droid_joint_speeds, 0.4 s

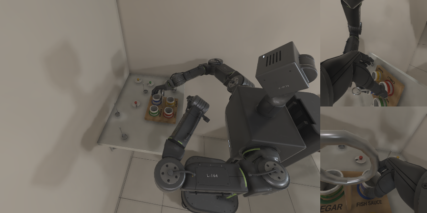R joints 31 72 -39 124 39 -61 88, 510 -288 67, 23 36 -91, 88 -47 4, 48, tips 13 10 104, 18 70 105, 3 70 105, -10 65 102, -23 66 92. L joints 91 15 -83 127 70 -57 1, 310 -137 172, 37 -17 -92, 35 94 -3, 81, tips 12 8 104, 18 -87 105, 3 -87 105, -10 -87 102, -23 -85 87. Torso joints 698. Camera 387 398 804, 9 -64 -77, -99 -15 1

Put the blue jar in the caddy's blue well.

[-0.05, -0.02, -0.02, -0.02, -0.06, 0.04, 0.02, 0.59, 0.000, 0.000, 0.000, 0.000, 0.000, 0.000, 0.000, 0.000, 0.000, 0.000, 0.000, 0.000, 0.000, 0.000, 0.000, 0.00, 0.00, 0.00, 0.00, 0.00, 0.00, 0.00, 0.00, 0.000, 0.000, 0.000, 0.000, 0.000, 0.000, 0.000, 0.000, 0.000, 0.000, 0.000, 0.000, 0.000, 0.000, 0.000, 0.000]
